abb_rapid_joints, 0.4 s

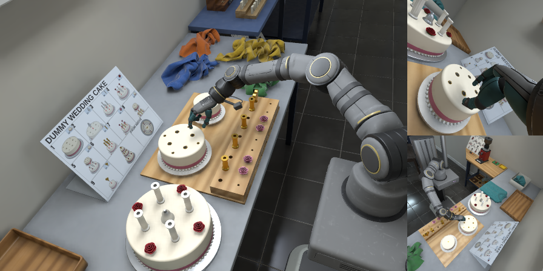R joints 53 75 49 59 13 47 -93, 624 -133 141, 23 23 -95, 66 68 32, 22, tips 13 15 105, 13 63 105, 5 36 62. Torso joints 589. Base. Camera 183 552 902, 37 -60 -71, -90 -42 -11
MoveAbsJ [52.9,75.1,48.5,59.2,12.6,46.9,-93.3], vmax, fine, tool0;
g_MoveTo 22.2;
Set_thumb [12.9,14.8,104.6];
Set_index [13.0,62.8,105.3];
Set_middle [4.8,36.5,61.9];
Set_torso [589.0];
Set_base [0.0,0.0,0.0];

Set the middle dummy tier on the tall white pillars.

MoveAbsJ [51.2,80.0,48.6,51.7,12.1,51.7,-96.1], vmax, fine, tool0;
g_MoveTo 22.8;
Set_thumb [12.9,15.4,104.5];
Set_index [12.9,64.2,105.3];
Set_middle [4.8,36.6,61.9];
Set_base [-0.1,-0.1,0.0];
